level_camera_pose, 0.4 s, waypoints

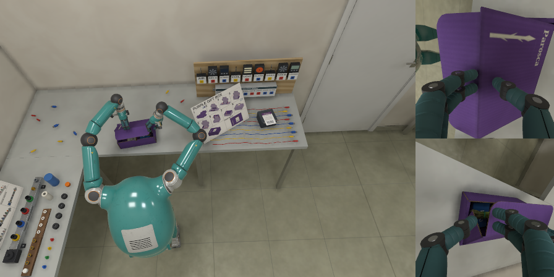R -427 1440 1039, -43 90 -2, -80 -40 -45, 22, tips 0 -20 146, 12 19 147, -12 19 147. L -607 1449 1071, 3 99 -16, -19 16 97, 21, tips 0 20 146, 12 -18 146, -12 -18 146. Base. Camera 1646, -3 83 55, 100 4 0
R393860510457590498420460455022t500500500i500500500m500500500 L348862518503599484481516597021t500500500i500500500m500500500 B500500500

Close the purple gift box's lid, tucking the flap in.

R376862505457590498420460455022 L349866516503598481481519596021i500499500m500499500
